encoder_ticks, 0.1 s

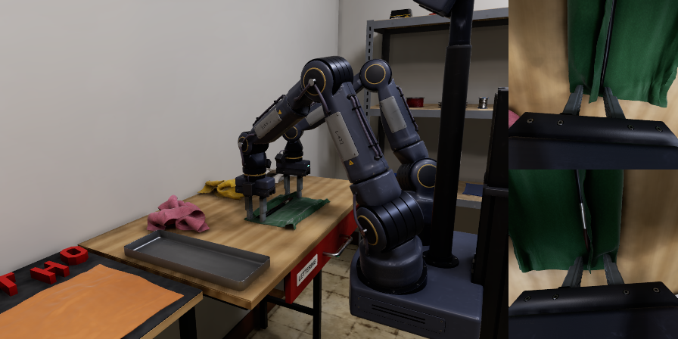R joints -32 31 -23 99 -9 57 -74, 460 -138 817, 0 0 -100, 100 2 0, 34. L joints -36 34 -26 97 -6 57 -71, 460 112 817, -1 -1 -100, -100 -2 1, 34. Torso joints 358. Base. Camera -106 1013 1219, 52 -82 -24, -85 -53 -3
1682,2404,1782,3169,1941,2692,1201,34,1633,2432,1755,3155,1978,2696,1236,34,358,0,0,2048

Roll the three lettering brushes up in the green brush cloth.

1683,2405,1782,3167,1942,2694,1201,31,1632,2430,1754,3159,1977,2691,1237,31,358,0,0,2048
